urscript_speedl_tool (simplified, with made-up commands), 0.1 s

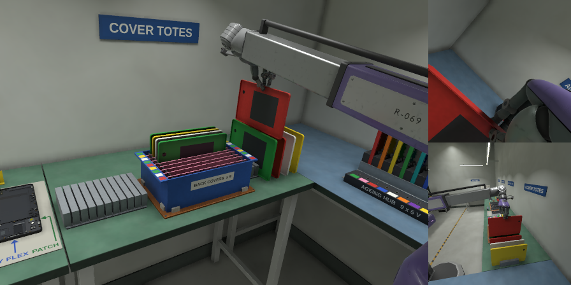R 202 209 1074, 28 96 5, 79 -26 55, 0, tips 15 41 121, 24 54 121, 6 54 122, -8 28 64, -17 31 57. Base. Camera 539, 3 38 92, 100 -9 0

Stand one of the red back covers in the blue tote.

speedl(in_tool([-0.018, -0.134, -0.103, -0.09, 0.21, -0.78]), a=5)
rq_move(255)
set_thumb([0.000, 0.000, 0.000])
set_index([0.000, 0.000, 0.000])
set_middle([0.000, 0.000, 0.000])
set_ring([0.000, 0.000, 0.000])
set_little([0.000, 0.000, 0.000])
set_base([0.000, 0.000, 0.00])
